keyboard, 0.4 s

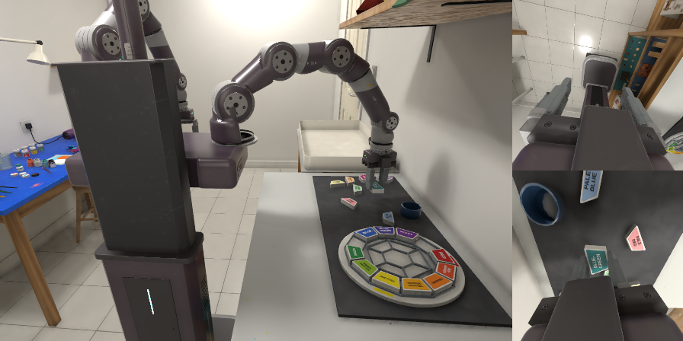R 396 442 906, -1 100 0, -99 0 -12, 36. L -297 319 1101, 0 100 0, 99 0 -11, 94. Base. Camera 1342, -1 38 92, 100 4 0

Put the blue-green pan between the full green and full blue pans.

R> a44 r4 s78 q42 x10
